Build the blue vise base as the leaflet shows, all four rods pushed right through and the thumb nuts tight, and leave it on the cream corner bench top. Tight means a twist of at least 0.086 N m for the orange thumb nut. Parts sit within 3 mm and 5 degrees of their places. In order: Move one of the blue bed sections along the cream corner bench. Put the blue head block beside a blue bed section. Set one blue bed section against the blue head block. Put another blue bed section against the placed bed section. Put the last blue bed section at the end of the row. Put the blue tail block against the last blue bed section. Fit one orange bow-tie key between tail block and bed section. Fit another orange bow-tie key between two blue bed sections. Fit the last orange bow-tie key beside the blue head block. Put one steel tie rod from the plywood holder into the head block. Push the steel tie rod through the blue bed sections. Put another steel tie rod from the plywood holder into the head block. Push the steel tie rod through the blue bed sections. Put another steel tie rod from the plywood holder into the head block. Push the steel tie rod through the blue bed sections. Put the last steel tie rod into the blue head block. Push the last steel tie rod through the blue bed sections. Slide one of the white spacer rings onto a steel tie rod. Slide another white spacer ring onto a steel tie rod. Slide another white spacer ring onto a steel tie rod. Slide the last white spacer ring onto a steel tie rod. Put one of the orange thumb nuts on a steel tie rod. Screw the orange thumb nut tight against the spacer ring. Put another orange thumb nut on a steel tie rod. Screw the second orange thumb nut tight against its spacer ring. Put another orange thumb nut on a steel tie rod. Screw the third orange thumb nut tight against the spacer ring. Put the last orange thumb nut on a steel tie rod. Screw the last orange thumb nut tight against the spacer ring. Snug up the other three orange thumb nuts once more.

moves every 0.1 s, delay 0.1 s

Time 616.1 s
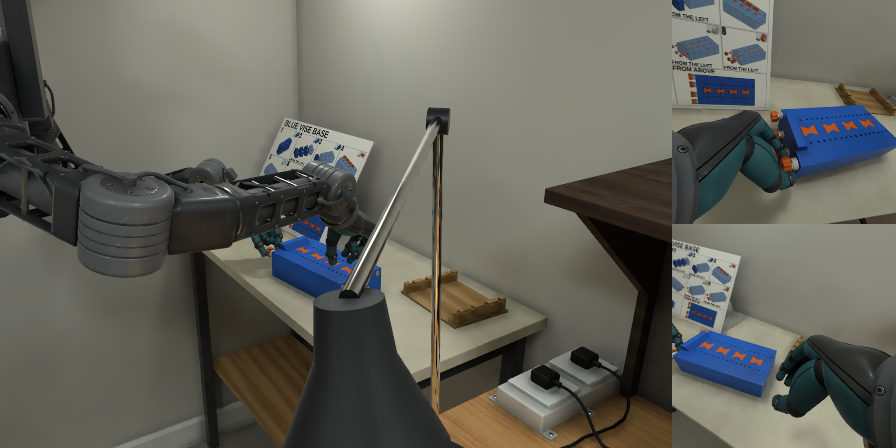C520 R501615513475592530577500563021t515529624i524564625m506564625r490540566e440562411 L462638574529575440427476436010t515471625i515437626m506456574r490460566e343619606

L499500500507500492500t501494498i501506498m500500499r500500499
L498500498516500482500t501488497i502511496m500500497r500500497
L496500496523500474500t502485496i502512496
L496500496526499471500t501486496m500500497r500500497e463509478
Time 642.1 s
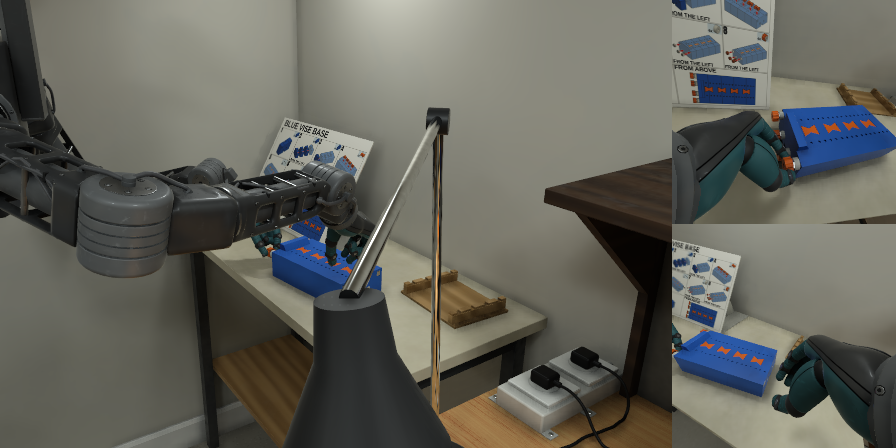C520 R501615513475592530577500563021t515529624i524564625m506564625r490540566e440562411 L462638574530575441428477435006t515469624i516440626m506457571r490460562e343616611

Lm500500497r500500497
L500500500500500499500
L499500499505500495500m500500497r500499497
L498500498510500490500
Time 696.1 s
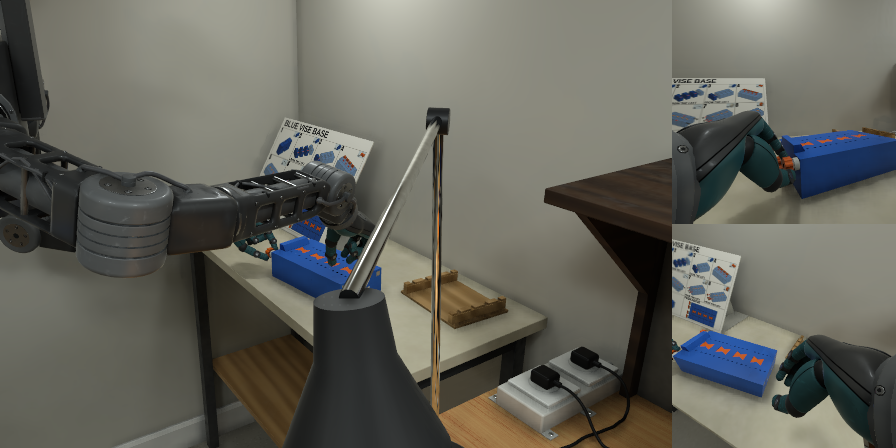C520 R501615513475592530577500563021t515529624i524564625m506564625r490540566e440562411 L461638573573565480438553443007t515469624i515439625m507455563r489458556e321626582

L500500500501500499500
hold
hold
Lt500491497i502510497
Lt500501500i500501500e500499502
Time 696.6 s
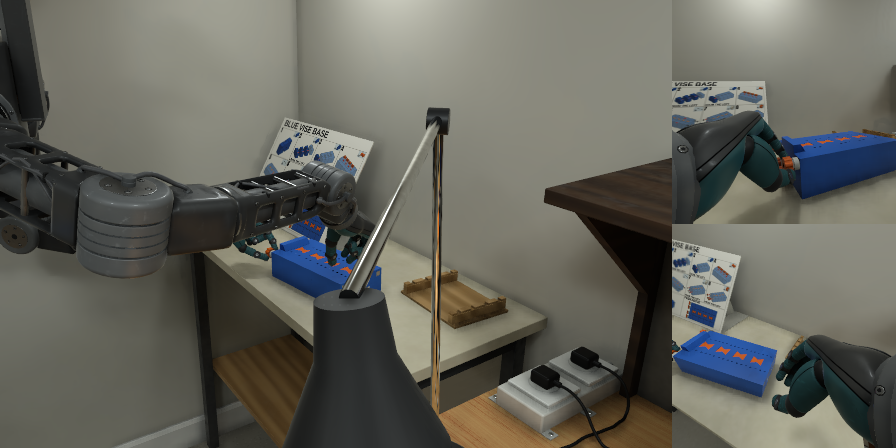C520 R501615513475592530577500563021t515529624i524564625m506564625r490540566e440562411 L461638573574564481438555443007t515469624i515439625m507455563r489458556e320626581

Lt500502500i500498500
L500499500499500501500t500504500i500496500
L502499501491500509500
L503498503483500518500
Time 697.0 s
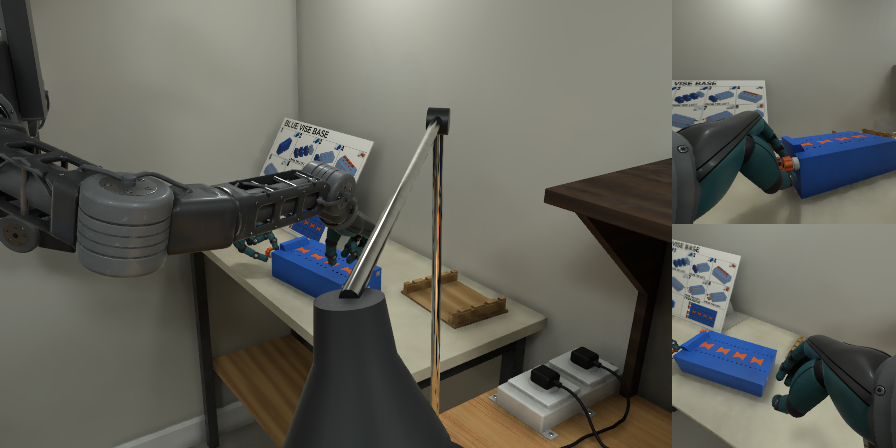C520 R501615513475592530577500563021t515529624i524564625m506564625r490540566e440562411 L461638573573565480437552442012t515472624i515435625m507455563r489458556e321626582

L504499505478500525500i500499500m500500502r500501503
L503500503476500527500i500499500m500501506r500501505
L503500502475501528500m500501504r501501505e536490528
L503500503475501527500t500499501i500503500m500501508r501501507
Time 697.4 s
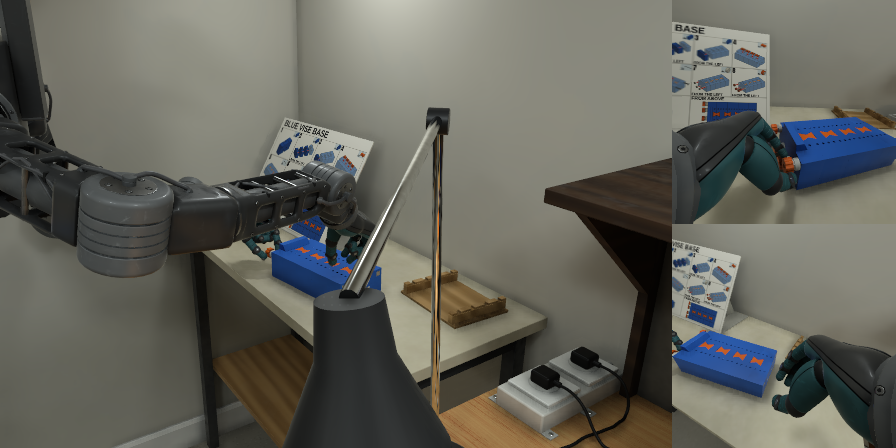C520 R501615513475592530577500563021t515529624i524564625m506564625r490540566e440562411 L462638574548576456427507432014t515474624i515433626m507456567r489459560e332623598

L502499503483501520500t500496501i500505500m500501507
L501499500i500505500
Lt500499500i500506500
Lt500497499i500502499
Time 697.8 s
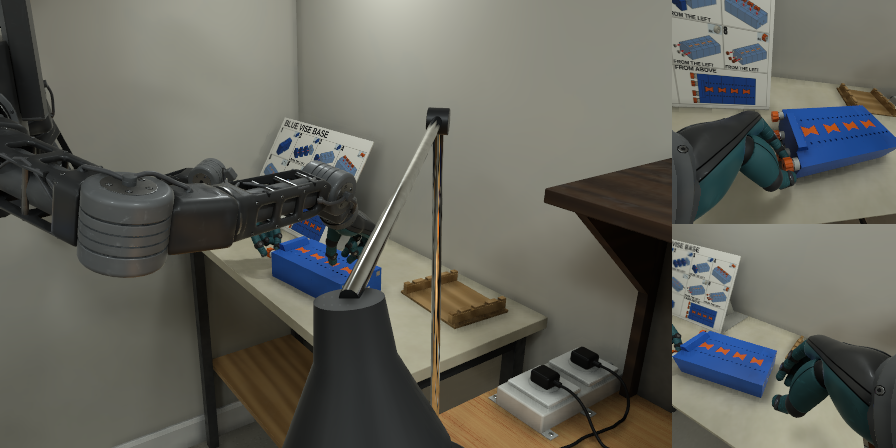C520 R501615513475592530577500563021t515529624i524564625m506564625r490540566e440562411 L462638574530575441428477435009t515471625i515437626m507457574r490460566e342620604

Lt500490497i501509497m500499499r500500499
Lt501482495i502515495m500500497r500500497
Lt502478493i503519493
Lm500500497r500500497
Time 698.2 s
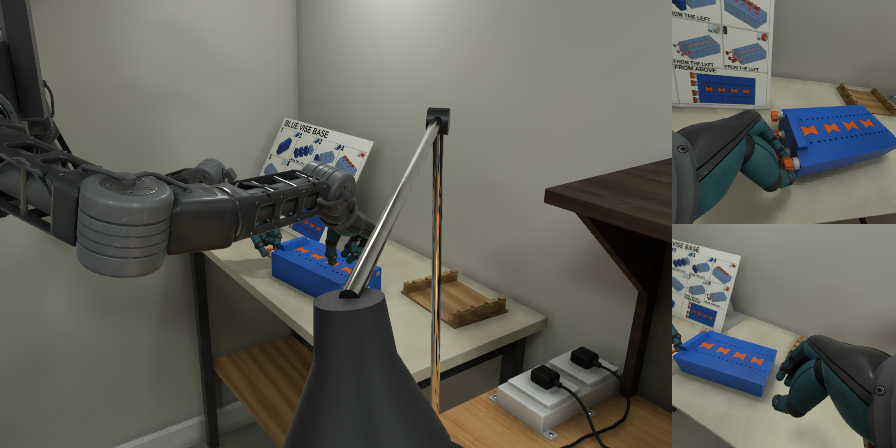C520 R501615513475592530577500563021t515529624i524564625m506564625r490540566e440562411 L462638574530575441428477435007t515469624i515439625m507456573r490460564e342620604

L500500500500500499500i504520492m500500497r500500497
L499500500504500495500m500500497r500500497
L499500499509500490500m500500497r500500497
L499499498511500488500
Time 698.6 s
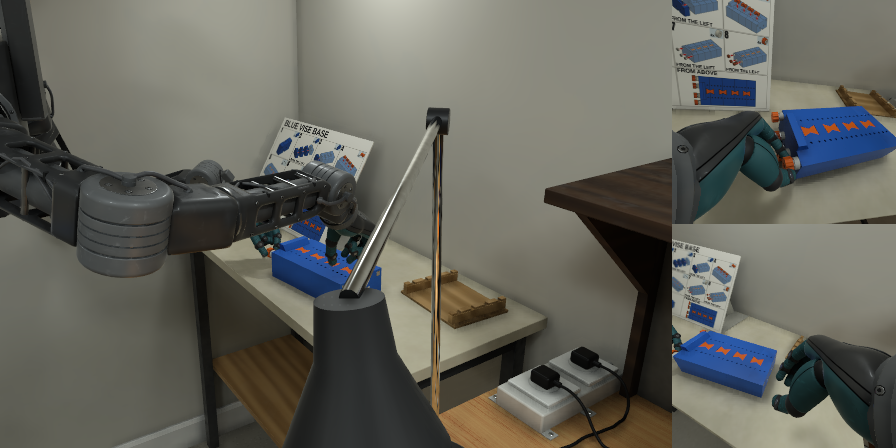C520 R501615513475592530577500563021t515529624i524564625m506564625r490540566e440562411 L462638574533576444427483434007t516469624i517439625m507456569r490460560e341620603

L499499498512500487500m500500497r500499497
L499499498510500488500
L499500498507500492500t500480493i502520492m500500497
L500500498505500494500m500500497r499499499
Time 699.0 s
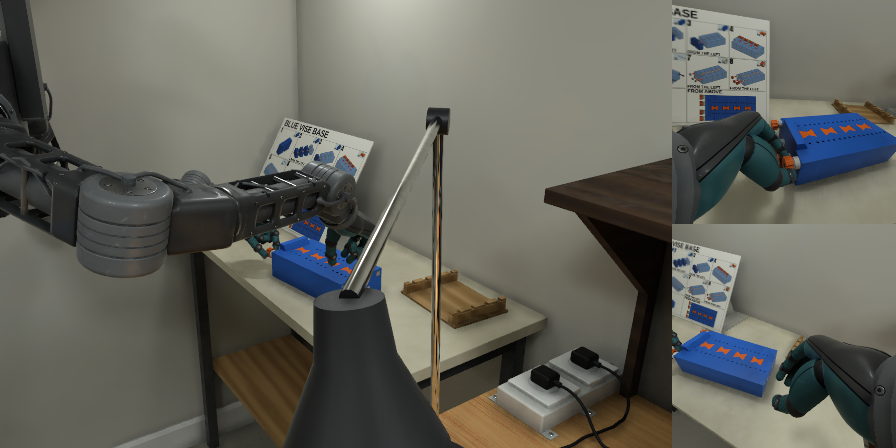C520 R501615513475592530577500563021t515529624i524564625m506564625r490540566e440562411 L461638574546577456426505433006t517469624i517438626m507456566r490459557e334621601

L500500499504500495500
L500500499504500495500m500499499r500499499e495501499
L500500499504500495500
L499500499507500493500
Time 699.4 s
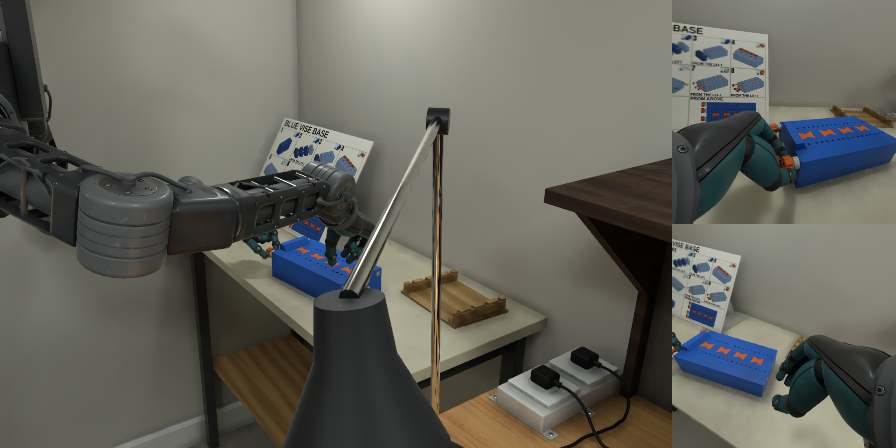C520 R501616513475592530577500563021t515529624i524564625m506564625r490540566e440562411 L461638574552576460427515433007t517468624i516438626m507456563r490458556e332622600

L499500499510500489500
L499500498509500489500
L500500499507500492500
L500499500505500494500t500482494r500499500
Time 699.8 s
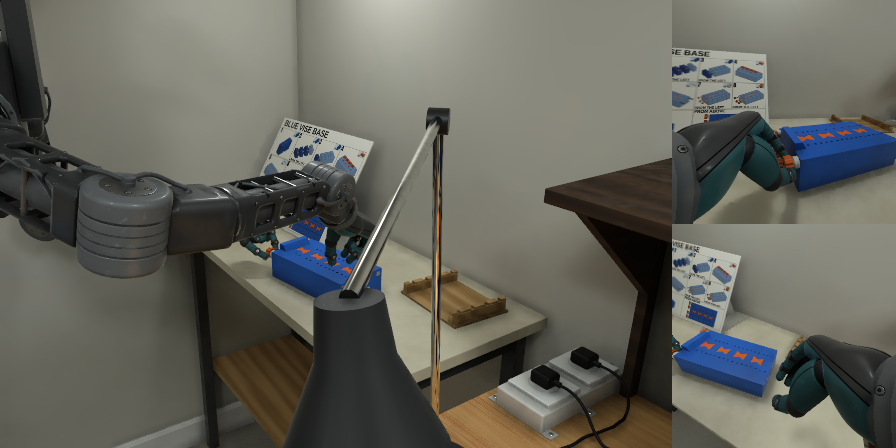C520 R501615513475592530577500563021t515529624i524564625m506564625r490540566e440562411 L461638573561573469430532436007t517468624i516437626m507455563r490457556e327623596

L500499500504500495500
L500499500504499495500
L500500500499500501500
hold
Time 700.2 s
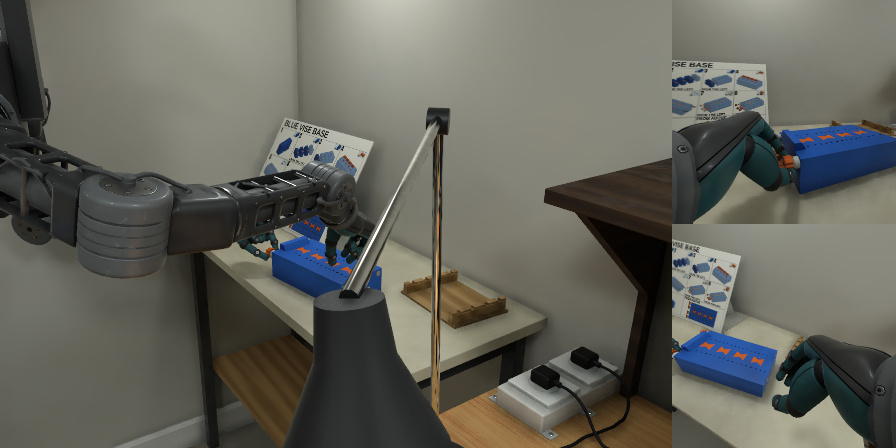C520 R501615513475592530577500563021t515529624i524564625m506564625r490540566e440562411 L461638573566570473432539438007t517468624i516437626m507455563r490457556e325624592

hold
hold
hold
hold
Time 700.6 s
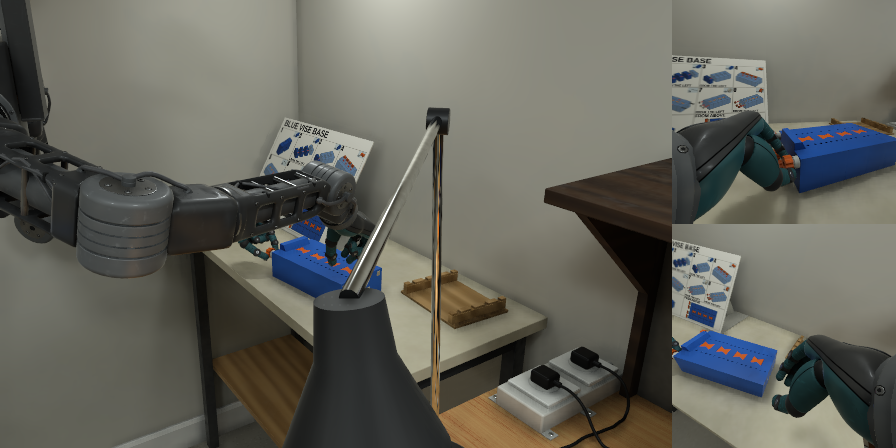C520 R501615513475592530577500563021t515529624i524564625m506564625r490540566e440562411 L461638573563572471431536437007t517468624i516437626m507455563r490457556e326624594

Lt499486496i502516495
Lt499495499i500506499
Lt500501500i500499500
Lt500503500i500497500
Lt500504500i501496500
hold
Lm500500501r500501501
L500500500t499501500i499500499m500501505r500502505
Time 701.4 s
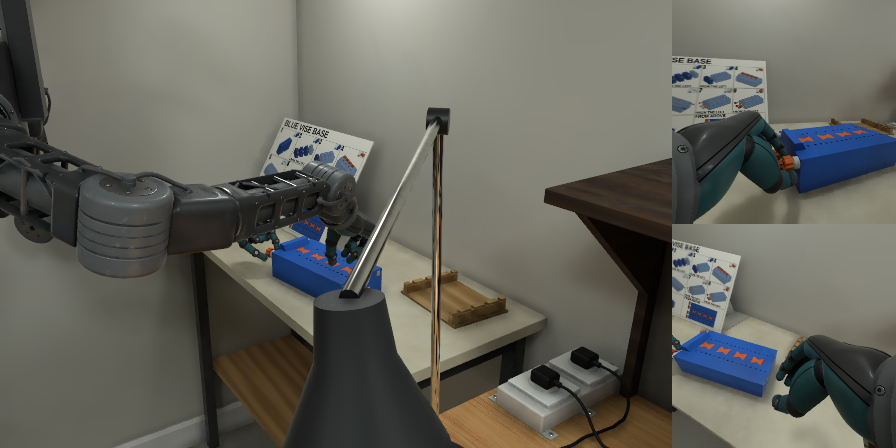C520 R501615513475592530577500563021t515529624i524564625m506564625r490540566e440562411 L461638573564571471431536437014t517472624i516433626m507455563r490457556e325624594

Lm500500506r500503506
Lm499500506r500502506
Lt499501500m499500506r500501505
Lm500501504
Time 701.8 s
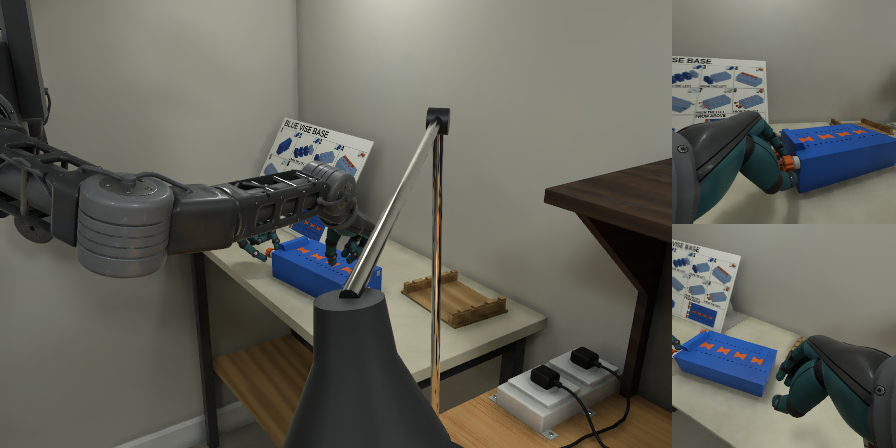C520 R501615513475592530577500563021t515529624i524564625m506564625r490540566e440562411 L461638573564572471431536437014t516473624i515432625m507456569r490460562e325624594

Lm500500502r500500502
Lm500500502r500500501
Lr500500501
Lm500500501
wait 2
L497497503
L494495506
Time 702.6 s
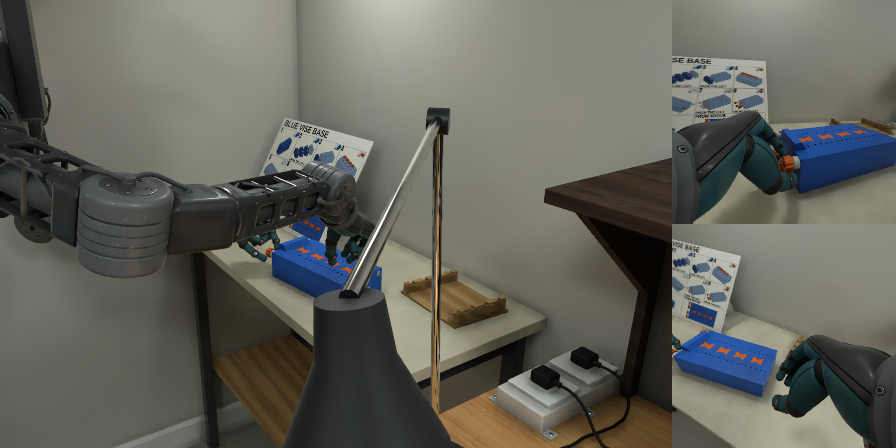C520 R501615513475592530577500563021t515529624i524564625m506564625r490540566e440562411 L461638573564572471431536437014t515474624i515432625m506457574r490460566e325624594

L493494508
L495495509499499501500
L503500512490497509500t500495499i500504499m500500499r500500499
L512505515481496518500t499500500i499500500m500499500r500499500
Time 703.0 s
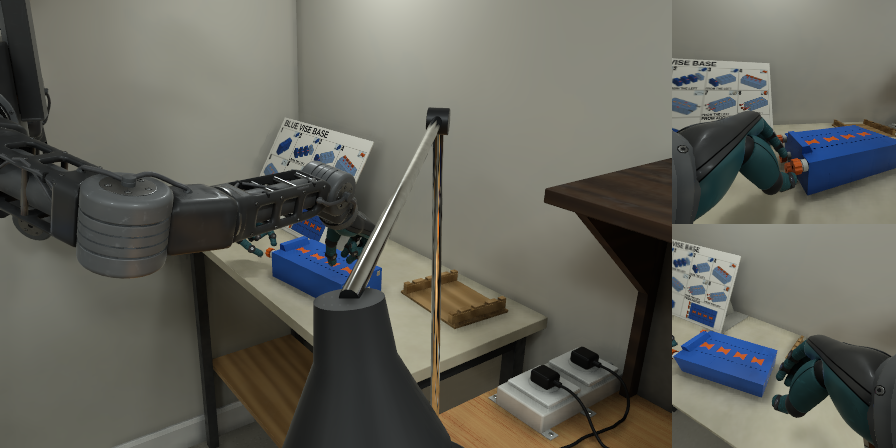C520 R501615513475592530577500563021t515529624i524564625m506564625r490540566e440562411 L459636577562572470431533436014t515474624i515432625m506457574r490460566e325622598

L518507518477495523500t500497499i500503499m500500499r500500499
L518508518477495524500t500502501i500499501m500500501r500500501e542492518
L516509517476495524500
L516509518476495523500
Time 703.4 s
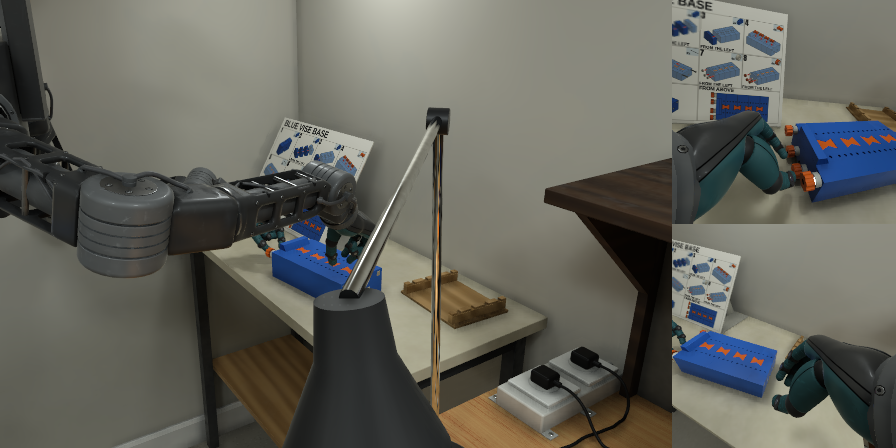C520 R501615514475592530577500563021t515529624i524564625m506564625r490540566e440562411 L464639583544576452432493427011t515472624i515434625m506457573r490460565e338620604

L517509517476495523500
L516509516478496522500
L510505510486498514500
L503502503495499505500
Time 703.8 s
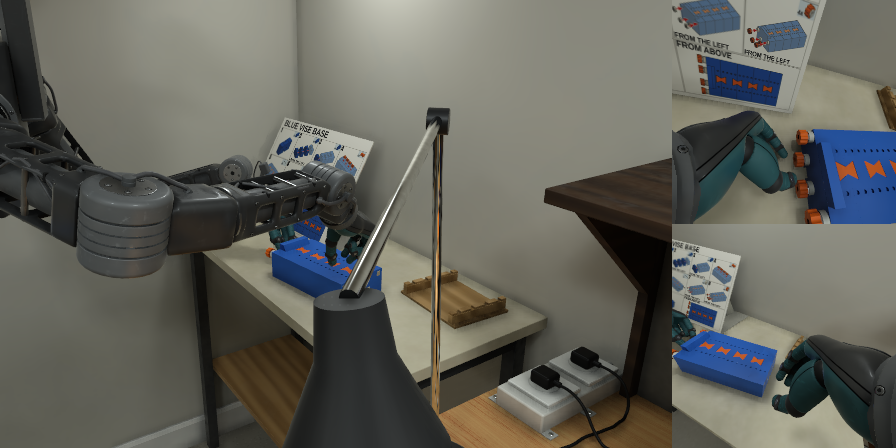C520 R501615513475592530577500563021t515529624i524564625m506564625r490540566e440562411 L470643589523566429447447434014t515473625i515433626m506457574r490460566e356616606

hold
hold
hold
hold
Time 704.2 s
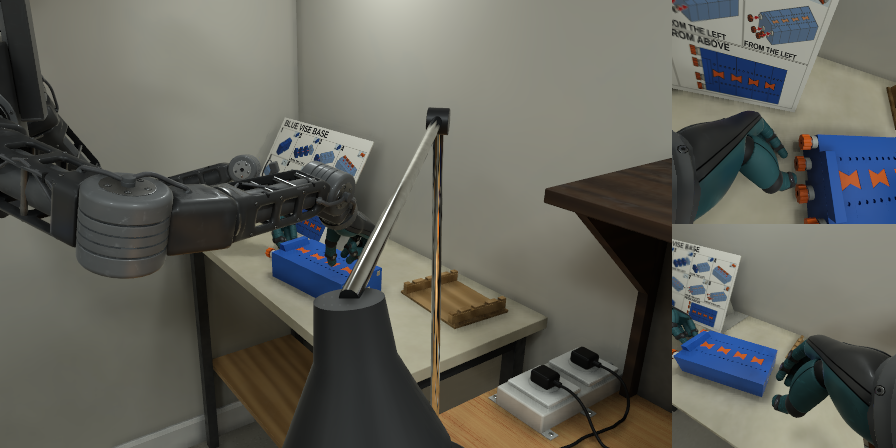C520 R501615513475592530577500563021t515529624i524564625m506564625r490540566e440562411 L471643589521564426450442436014t515473625i515433626m506457574r490460566e358615606

hold
L503502498
L507503495
L508502493
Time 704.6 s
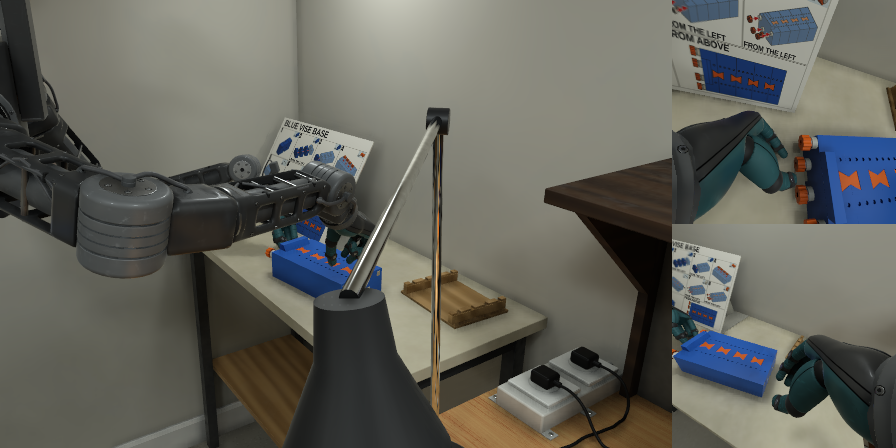C520 R501615513475592530577500563021t515529624i524564625m506564625r490540566e440562411 L471644589521564426450442436014t515473625i515433626m506457574r490460566e359615605

L506501494
L504501495
L504501495
L503500496
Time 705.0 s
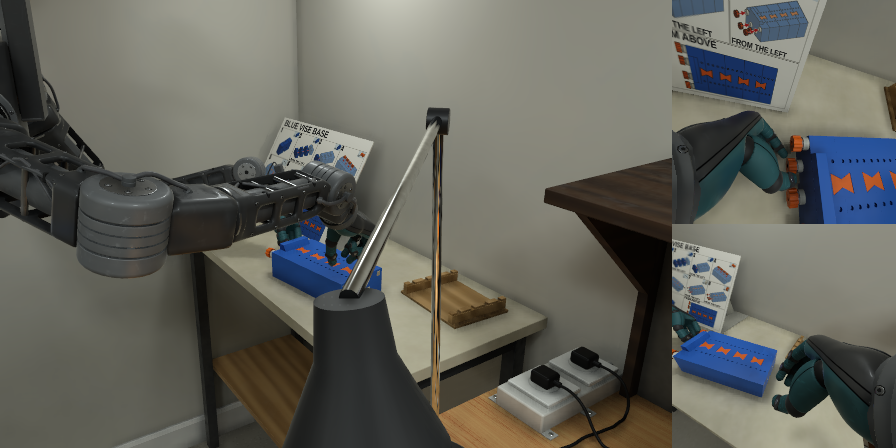C520 R501615513475592530577500563021t515529624i524564625m506564625r490540566e440562411 L474644587521564426450442436014t515473625i515433626m506457574r490460566e361615604

hold
hold
L500500501
hold
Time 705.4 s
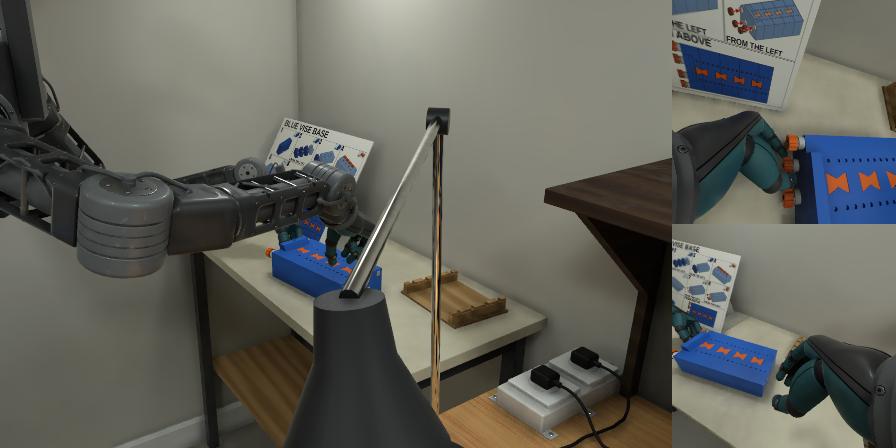C520 R501615513475592530577500563021t515529624i524564625m506564625r490540566e440562411 L475644586521564426450442436014t515473625i515433626m506457574r490460566e362615603

hold
Lt500493500i500507500
L500501500
Lt500494500i501507500
Lt501495498i501506498
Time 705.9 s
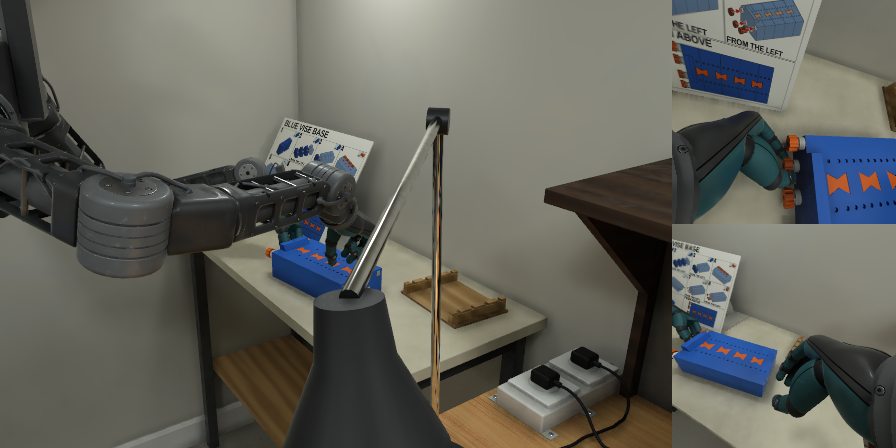C520 R501615513475592530577500563021t515529624i524564625m506564625r490540566e440562411 L475645586521564426450442436008t515470625i516438626m506457574r490460566e362615603

Lt501487496i502512496m500500498r500500498
Lt502479493i503519493m500500497r500500497
Lt502477492i503520492m500500497r500500497
Li503520492m500500497r500500497
L500500500501500499500m500500497r500500497
L499500499505500494500m500500497r500500497
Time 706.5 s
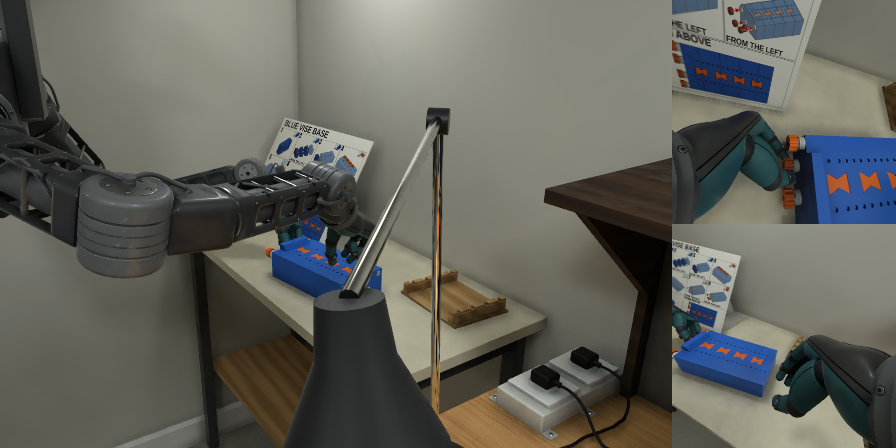C520 R501615513475592530577500563021t515529624i524564625m506564625r490540566e440562411 L475645586521564426450442436007t515469624i516439626m506456571r490460563e362615603

L498501497510500489500
L497501497511500487500m500500497r500499497
L497501497511500487500
L498501497512499488500i503521492m500500497r500499497
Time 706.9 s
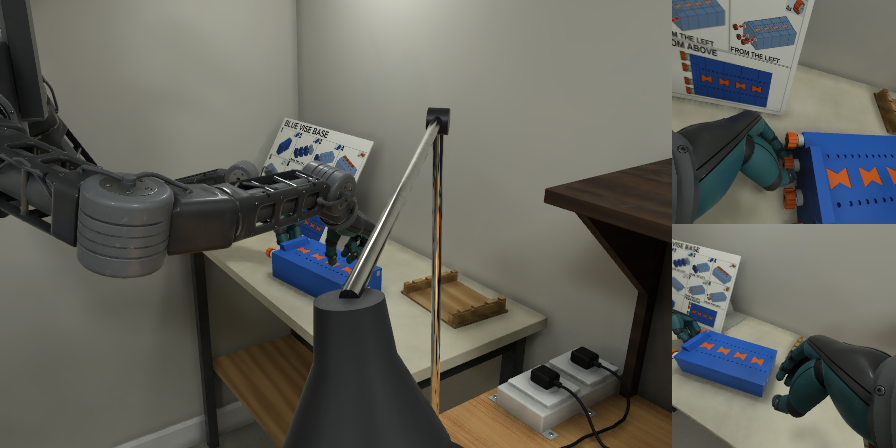C520 R501615513475592530577500563021t515529624i524564625m506564625r490540566e440562411 L475645586530569434443457430006t516468624i516439626m507456568r490459559e356617603

L498501497512499488500
L499501498509500491500t501480493m500500497r500499498
L499501499506500494500
L499501499504500495500
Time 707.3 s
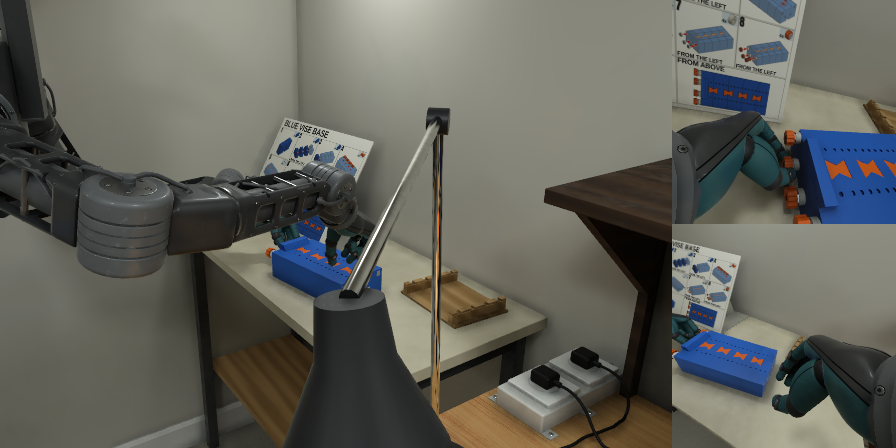C520 R501615513475592530577500563021t515529624i524564625m506564625r490540566e440562411 L474644585542572445438478425006t516468624i515438626m507456564r490458556e349620602

L499501499504500495500m500499499r500499500
L500501499504500496500e495501501
L500501499504500496500
hold
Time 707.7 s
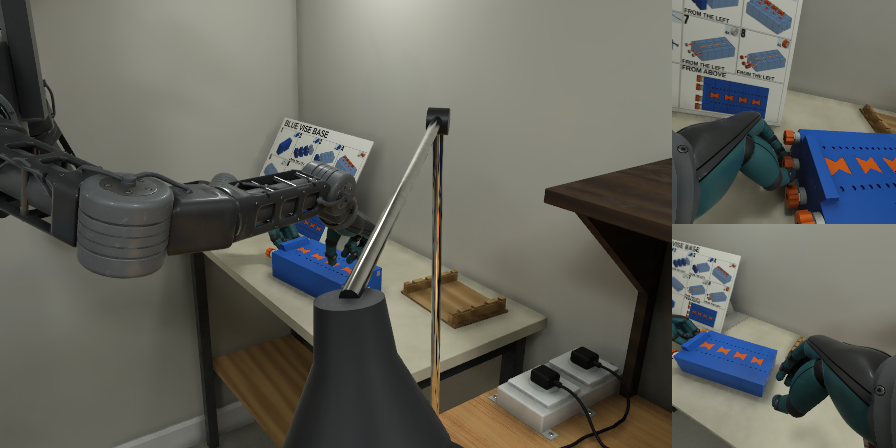C520 R501615513475592530577500563021t515529624i524564625m506564625r490540566e440562411 L474644585546572449437487424006t517467624i515438626m507455562r490457556e346621601

L500501499
hold
Lt500481494
Lt500486496i503517494
Lt500495499i501506499
Lt500501500i500499500
Lt500503500i500497500
Lt500504500i500496500
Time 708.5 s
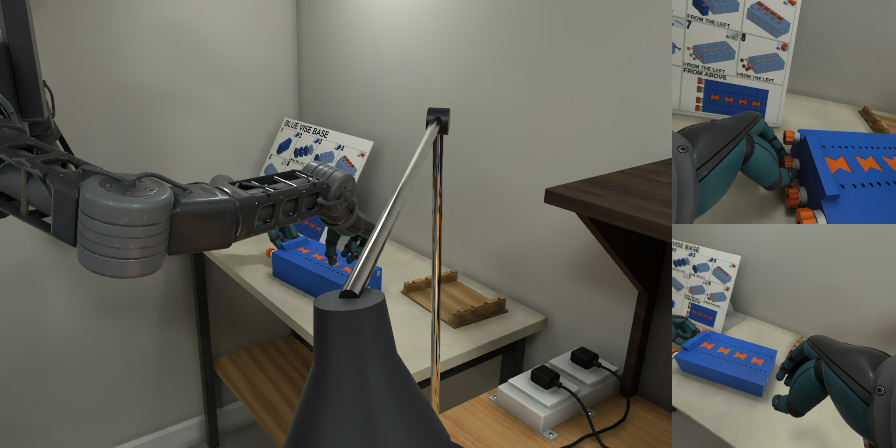C520 R501615513475592530577500563021t515529624i524564625m506564625r490540566e440562411 L474644585548572451436490423008t517469624i515436626m507455562r490457556e345621601

hold
Li500498500m500500502r500501502
Lt499501500m500501503
Lr500501502
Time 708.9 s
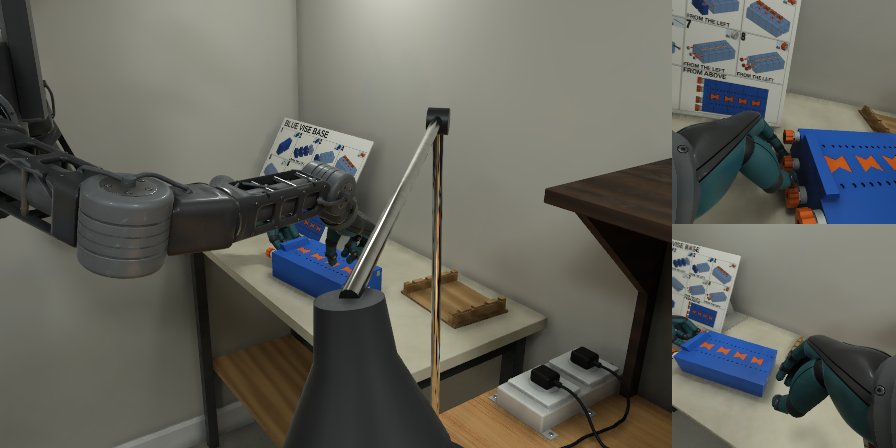C520 R501615513475592530577500563021t515529624i524564625m506564625r490540566e440562411 L474645585548573451437490423013t516471624i515432626m507456565r490458557e345621601

Lt499501500
hold
hold
Lt499502500
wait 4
L502501502490500511500
L504501504480500522500
L505499505476500527500m500500501r500500501
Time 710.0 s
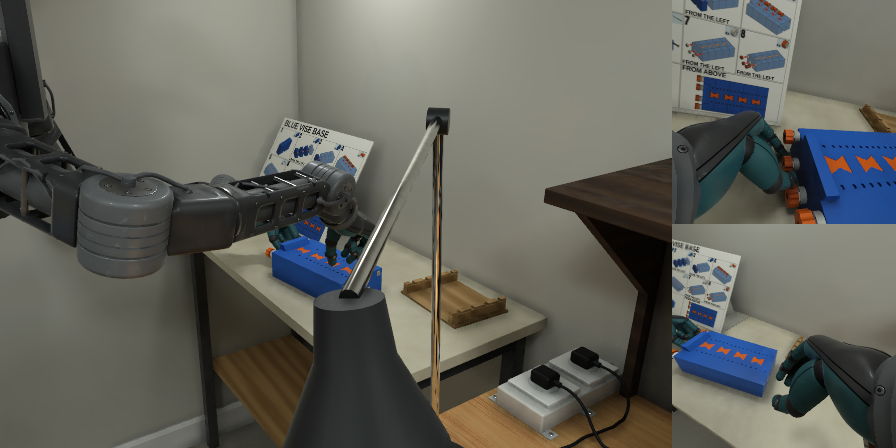C520 R501616513475592530577500563021t515529624i524564625m506564625r490540566e440562411 L474645585544572447438482424013t516472624i515432626m507456565r490458558e348620602

L503499503477500525500t499497500i500508499m499500509r500502508
L501500501485501516500t500501500
Li501508499
Lt500498500i500504499
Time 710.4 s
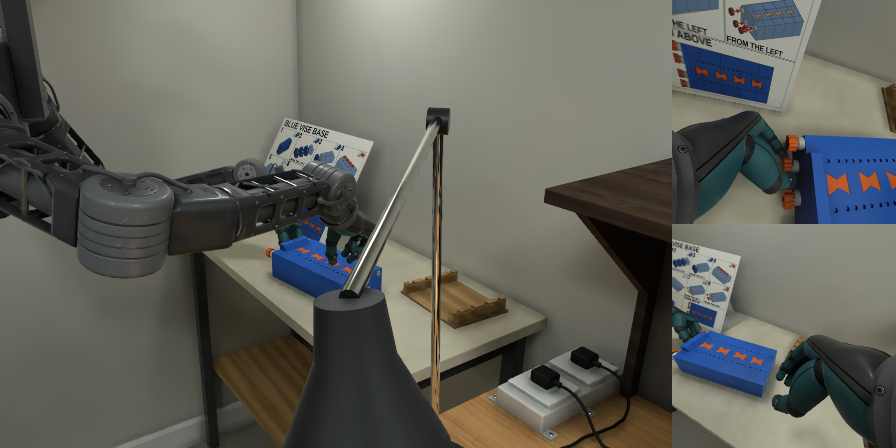C520 R501615513475592530577500563021t515529624i524564625m506564625r490540566e440562411 L475645586520563425450441437011t515473624i515437626m506457573r490460565e362615604

Lt501489498i502511497m500500498r500499498
L500500500501500499500t502482495i503517493m500500497r500500497
Lt502481494i504519492m500500497r500500497
Lt502481494i503520492m500500497r500500497
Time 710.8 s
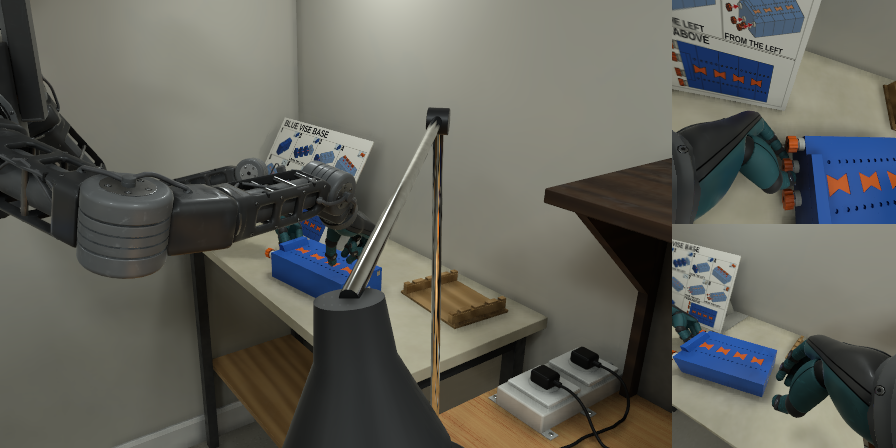C520 R501615513475592530577500563021t515529624i524564625m506564625r490540566e440562411 L475645585520564425450441436008t515471624i516440625m506456572r490459564e362615604

Li502519493m500500497r500500497
L500499500501500499500t501486496i501515495m500500497r500500497
L499499500505499495500t501490498i502511497m500500497r500500497
L499499499509499490500m500500497r500499497
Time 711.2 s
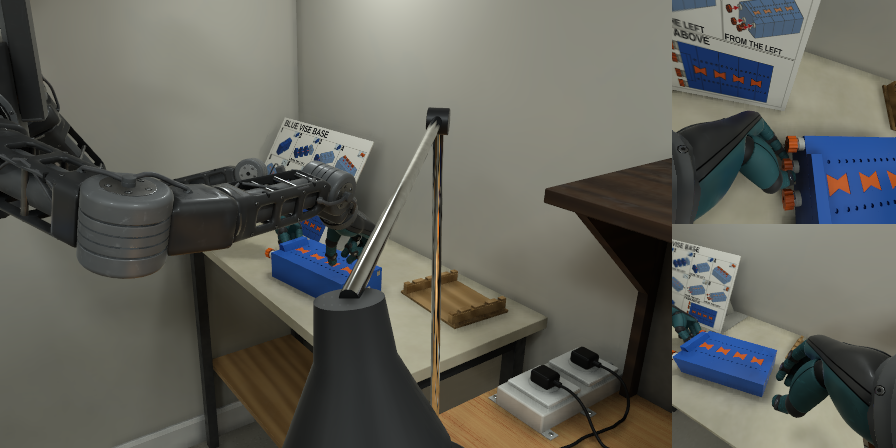C520 R501615513475592530577500563021t515529624i524564625m506564625r490540566e440562411 L475645585520564426449442436008t515471624i516440625m506456568r490460560e362615604

L498499499511500488500m500500497
L498500498512500487500t500492498i501509497m500500497r500499498
L499500498512500487500
L498501498512500487500t500490498i501510497m500499498r500499499
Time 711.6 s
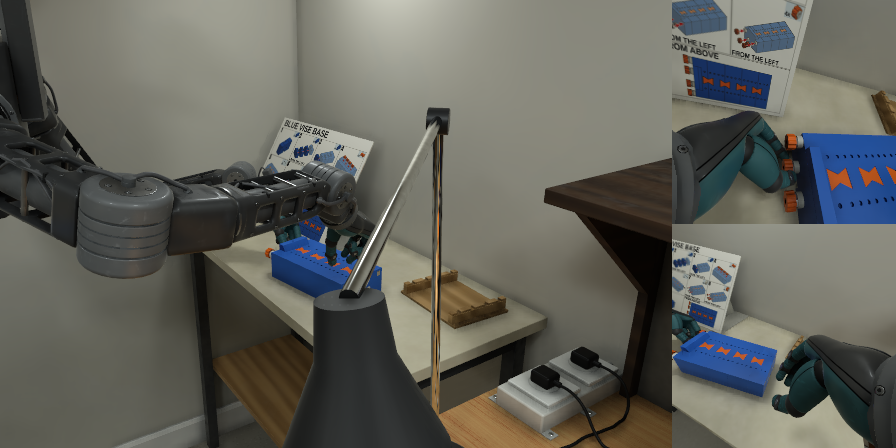C520 R501615513475592530577500563021t515529624i524564625m506564625r490540566e440562411 L475644586534571438441464428009t516471624i516440625m506456564r490458557e353618603

L498501498512500487500t500488497i502511496r500498499
L498502498511500488500t500486496i502513495
L499502499507500493500t500484495i503515494
Lt500483495i503517494
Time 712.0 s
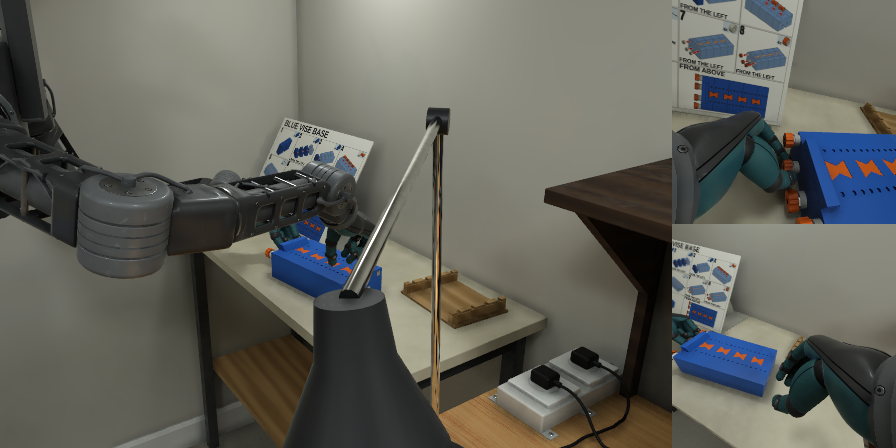C520 R501615513475592530577500563021t515529624i524564625m506564625r490540566e440562411 L475644585545572448437485424008t516471624i516441625m506455563r490457556e347620602

Lt500481494i503519493
hold
Lt500486496i502514495
L501504499t500495499i501505499
L501505499t500501500i500499500
